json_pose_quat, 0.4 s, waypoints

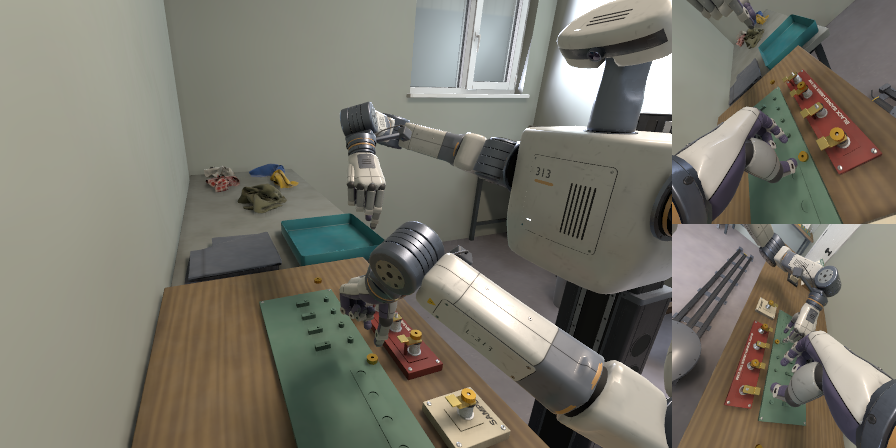R 430 -193 211, 1 0 -100, 24 97 0, 18, tips 15 24 125, 15 70 126, 7 44 74, -10 40 66, -22 39 59. L 509 -5 78, 0 -3 -100, 0 100 -3, 16, tips 15 -25 124, 15 -68 126, 6 -44 74, -10 -40 66, -22 -39 60. Base. Camera 740 439 457, -32 -88 -35, -94 34 0
{"right": {"position": [0.430, -0.193, 0.211], "rotation": [0.003, 0.120, 0.993, 0.000], "gripper": 0.018, "thumb": [0.015, 0.024, 0.125], "index": [0.015, 0.070, 0.126], "middle": [0.007, 0.044, 0.074], "ring": [-0.010, 0.040, 0.066], "little": [-0.022, 0.039, 0.059]}, "left": {"position": [0.509, -0.005, 0.078], "rotation": [0.000, 0.001, 1.000, -0.015], "gripper": 0.016, "thumb": [0.015, -0.025, 0.124], "index": [0.015, -0.068, 0.126], "middle": [0.006, -0.044, 0.074], "ring": [-0.010, -0.040, 0.066], "little": [-0.022, -0.039, 0.060]}, "base": [0.000, 0.000, 0.000]}

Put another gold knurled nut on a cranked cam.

{"right": {"position": [0.430, -0.192, 0.211], "rotation": [0.003, 0.117, 0.993, 0.001], "ring": [-0.010, 0.040, 0.065], "little": [-0.021, 0.039, 0.060]}, "left": {"position": [0.510, -0.005, 0.029], "rotation": [0.003, 0.001, 1.000, -0.017], "gripper": 0.018, "thumb": [0.015, -0.023, 0.125], "index": [0.015, -0.069, 0.126], "middle": [0.006, -0.043, 0.074], "little": [-0.021, -0.039, 0.059]}, "base": [0.000, 0.001, 0.000]}
